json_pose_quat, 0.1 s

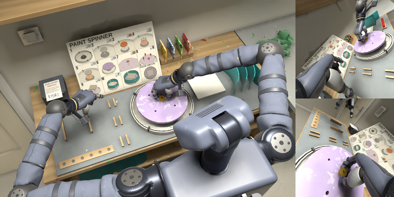R 531 -19 95, -1 0 -100, 49 87 0, 20, tips 14 29 124, 24 65 126, 6 63 125, -10 41 58, -21 40 53. L 517 287 180, 16 -19 -97, -63 74 -25, 72, tips 15 13 123, 16 -105 124, 6 -43 74, -10 -40 67, -21 -39 60. Base. Camera -209 246 1199, 56 -15 -82, -30 -95 -3
{"right": {"position": [0.531, -0.019, 0.095], "rotation": [0.003, -0.255, -0.967, 0.000], "gripper": 0.020, "thumb": [0.014, 0.029, 0.124], "index": [0.024, 0.065, 0.126], "middle": [0.006, 0.063, 0.125], "ring": [-0.010, 0.041, 0.058], "little": [-0.021, 0.040, 0.053]}, "left": {"position": [0.517, 0.287, 0.180], "rotation": [0.044, -0.343, 0.931, -0.116], "gripper": 0.072, "thumb": [0.015, 0.013, 0.123], "index": [0.016, -0.105, 0.124], "middle": [0.006, -0.043, 0.074], "ring": [-0.010, -0.040, 0.067], "little": [-0.021, -0.039, 0.060]}, "base": [0.000, 0.000, 0.000]}

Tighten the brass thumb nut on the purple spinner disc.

{"right": {"position": [0.529, -0.019, 0.095], "rotation": [0.003, -0.354, -0.935, 0.000], "gripper": 0.006, "thumb": [0.018, 0.042, 0.121], "index": [0.023, 0.057, 0.123], "middle": [0.005, 0.057, 0.123], "ring": [-0.010, 0.042, 0.057], "little": [-0.021, 0.041, 0.051]}, "left": {"position": [0.517, 0.288, 0.179], "thumb": [0.016, 0.013, 0.123], "ring": [-0.010, -0.040, 0.066], "little": [-0.021, -0.038, 0.060]}}
